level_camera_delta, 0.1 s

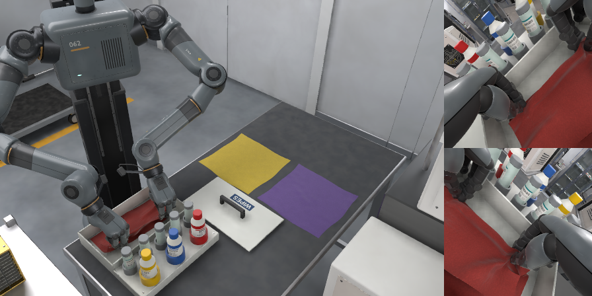R -310 1009 802, 0 100 0, 85 0 -52, 0, tips 16 40 124, 24 53 125, 6 49 126, -14 43 56. L -196 1014 916, 0 100 0, -59 -1 80, 0, tips 15 -47 122, 24 -51 124, 6 -50 125, -14 -43 56. Base. Camera 1039, 0 63 78, 100 0 0

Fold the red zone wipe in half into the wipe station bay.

R497493502t505535483i499482492m500483489r500500500 L497498503t507473485i499514493m500515491r500500500 B500500500
